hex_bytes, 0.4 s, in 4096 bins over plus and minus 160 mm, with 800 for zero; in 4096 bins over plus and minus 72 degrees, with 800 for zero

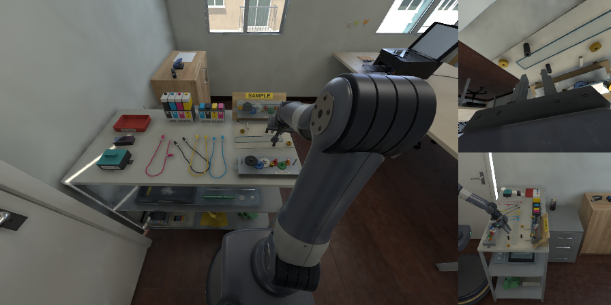R 231 501 554, 11 86 50, -98 0 21, 29. Base. Head 0 50. Camera 594, 0 77 64, 100 0 0

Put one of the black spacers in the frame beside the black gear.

52D985A417B57F1784B54800800800800800
